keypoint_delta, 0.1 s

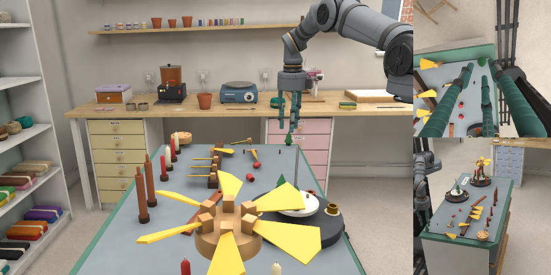R 293 348 1089, 0 100 0, 87 0 49, 43. Base. Camera 1256, -1 33 94, 100 4 0

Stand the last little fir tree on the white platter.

R500504500500501500500501500 B500500500
